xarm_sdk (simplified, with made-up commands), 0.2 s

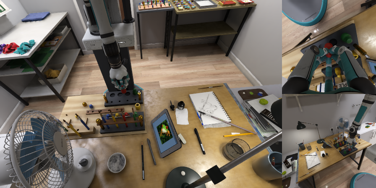R 399 120 98, 5 4 -100, 99 16 6, 11, tips 0 -14 146, 13 -4 146, 8 11 146, -8 10 146, -13 -4 146. Base. Camera 964 244 668, -65 -2 -76, 6 100 -7
arm.set_servo_cartesian([398.7, 120.2, 98.0, 176.6, -1.6, 99.4])
arm.set_gripper_position(58)
arm.move_thumb(0.0, -13.6, 145.5)
arm.move_index(13.0, -4.5, 146.0)
arm.move_middle(7.6, 10.9, 146.2)
arm.move_ring(-8.3, 10.3, 146.4)
arm.move_little(-13.1, -4.4, 145.8)
base.move(0.0, 0.0, 0.0)

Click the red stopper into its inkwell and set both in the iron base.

arm.set_servo_cartesian([400.5, 140.1, 90.1, 176.7, -2.0, 101.4])
arm.set_gripper_position(46)
arm.move_thumb(0.0, 4.8, 133.4)
arm.move_index(-14.9, 5.4, 125.2)
arm.move_middle(-8.9, -12.2, 125.3)
arm.move_ring(10.1, -13.5, 125.3)
arm.move_little(12.9, 5.6, 125.8)
base.move(-0.1, 0.1, 0.0)
